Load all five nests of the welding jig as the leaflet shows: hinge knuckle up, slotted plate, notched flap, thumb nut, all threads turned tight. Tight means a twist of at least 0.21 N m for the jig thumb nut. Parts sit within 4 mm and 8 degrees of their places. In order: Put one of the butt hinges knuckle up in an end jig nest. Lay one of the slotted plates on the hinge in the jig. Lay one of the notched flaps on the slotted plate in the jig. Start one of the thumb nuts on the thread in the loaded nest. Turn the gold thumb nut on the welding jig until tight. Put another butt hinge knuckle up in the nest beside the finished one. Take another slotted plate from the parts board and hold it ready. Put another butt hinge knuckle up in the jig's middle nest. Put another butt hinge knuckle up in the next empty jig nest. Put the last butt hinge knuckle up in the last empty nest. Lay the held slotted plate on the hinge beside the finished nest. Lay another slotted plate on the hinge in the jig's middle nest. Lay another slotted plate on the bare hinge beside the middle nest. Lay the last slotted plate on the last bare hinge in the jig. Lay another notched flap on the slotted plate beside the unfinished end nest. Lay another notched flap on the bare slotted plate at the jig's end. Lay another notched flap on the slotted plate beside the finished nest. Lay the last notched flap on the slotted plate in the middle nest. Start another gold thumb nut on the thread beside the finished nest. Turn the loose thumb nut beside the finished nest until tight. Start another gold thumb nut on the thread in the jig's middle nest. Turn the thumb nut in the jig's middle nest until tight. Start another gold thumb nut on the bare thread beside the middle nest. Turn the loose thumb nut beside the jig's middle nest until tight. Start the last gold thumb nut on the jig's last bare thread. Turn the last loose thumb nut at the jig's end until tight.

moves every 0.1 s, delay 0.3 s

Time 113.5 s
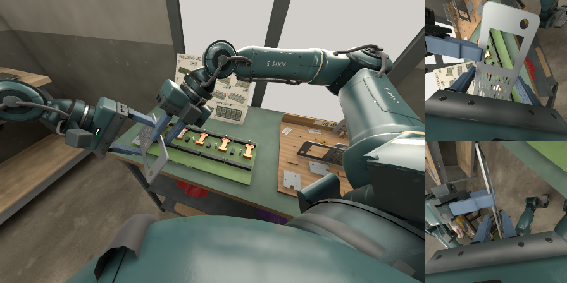C546 R471561312436571470564570530028e580532329 L459570317564570530437571469085e376529242 E475546

R547519527496510488500 L473501475494498508500e493489477
R548523528495512487500 L465502467492497510500e489490466
R548523528496512487500 L460503462491496512500e491491464
R549523528496512487500 L458503461491496512500e493494464
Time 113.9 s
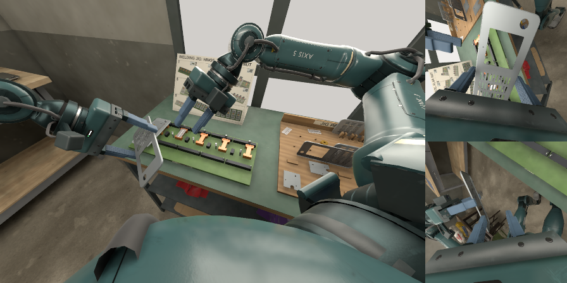C546 R488563322442577473575563519042e592533322 L453570311559575528433566465085e374527236 E475546

R549522529497512487500 L458502460491496513500
R549522529497513487500 L458502460491496513500
R548522529498513488500 L457502460491496513500
R548523529498513488500 L457502461491496513500
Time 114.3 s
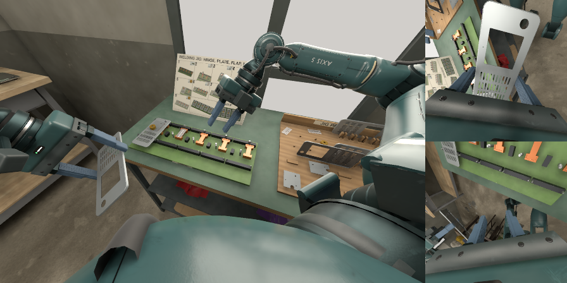C546 R509572333452585477587550501042e602536315 L436571296544587521426549454085e370525221 E475546

R548523529499513488500 L457501461491496514500e499504466
R549522529499514488500 L457501461491495514500e501505468
R549521528500514489500 L457501460492495514500e502510467
R549522528500514489500 L457501460492495513500e503514468
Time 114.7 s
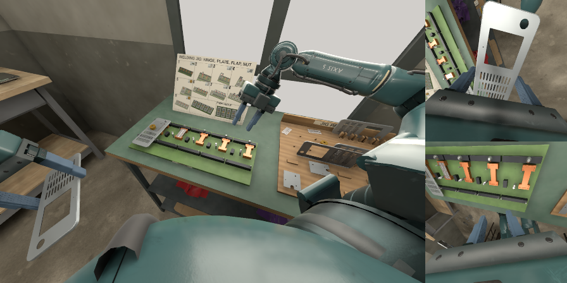C546 R530582345463591482592534483042e608538309 L418572279526596512422528444085e369527206 E475546

R549522529501514489500 L461501464493496512500
R548521529501514489500 L467500470494497511500
R548521529501514490500 L477500479496498508500
R549521529502515490500 L489500490498499504500
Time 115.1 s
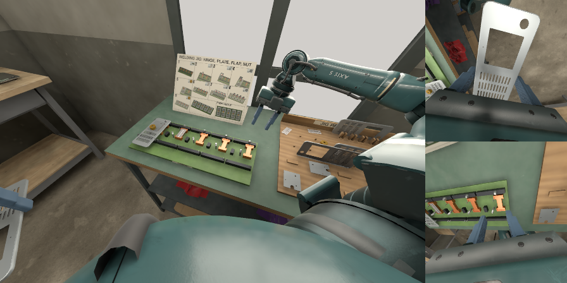C546 R550591356474596488591520464042e611540305 L401572263508600504423508437085e370532192 E475546

R549521529502515490500
R548521529503515490500
R547522529503514491500e496500506
R547521528504514491500e495500508
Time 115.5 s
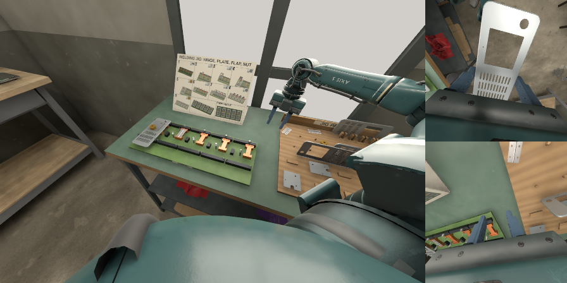C546 R571599368487599494583508445042e611541305 L395573258500600500424500436085e371535188 E475546

R539521523504512493500e494502508
R524521515503507495500e495504507
R510516507501503498500e496502505 L499499500
R502508503
